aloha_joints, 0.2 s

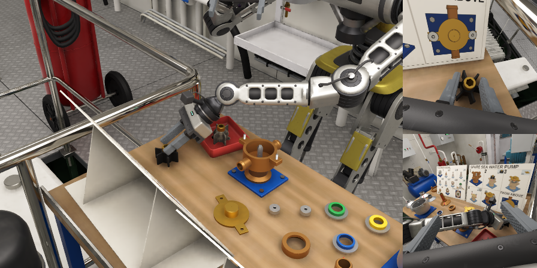R joints 40 36 -16 142 -128 78 24, 423 -97 339, 73 61 -29, 64 -77 -1, 110. L joints 63 -1 -73 50 -151 40 38, 668 -75 50, 71 -33 -62, -42 -91 -1, 35. Torso joints 392. Base. Camera 1190 721 777, -50 -63 -59, -78 63 -1
[1.101, -0.024, -1.277, 0.866, -2.631, 0.693, 0.667, 0.32, 0.696, 0.627, -0.271, 2.484, -2.234, 1.359, 0.423, 1.00, 0.392, 0.000, 0.000, 0.000]

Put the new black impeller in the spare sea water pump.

[1.101, -0.024, -1.277, 0.865, -2.631, 0.693, 0.667, 0.30, 0.696, 0.627, -0.271, 2.484, -2.234, 1.359, 0.423, 1.00, 0.392, 0.000, 0.000, 0.000]
